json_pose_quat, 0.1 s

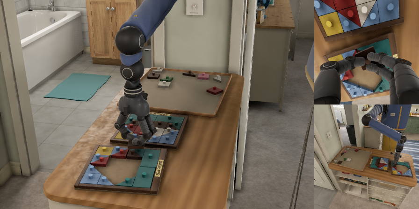R 723 17 64, 0 0 -100, -93 36 0, 2, tips 0 -14 159, 15 11 160, -15 9 160. Base. Camera 439 1244 777, 15 -90 -42, -99 -16 -2
{"arm": {"position": [0.723, 0.017, 0.064], "rotation": [0.001, -0.564, 0.826, 0.000], "gripper": 0.002, "thumb": [0.000, -0.014, 0.159], "index": [0.015, 0.011, 0.160], "middle": [-0.015, 0.009, 0.160]}, "base": [0.000, 0.000, 0.000]}

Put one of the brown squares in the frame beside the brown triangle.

{"arm": {"position": [0.727, 0.056, 0.060], "rotation": [0.001, -0.538, 0.843, 0.000], "gripper": 0.000, "thumb": [0.000, -0.012, 0.158], "index": [0.015, 0.009, 0.159], "middle": [-0.015, 0.008, 0.159]}}
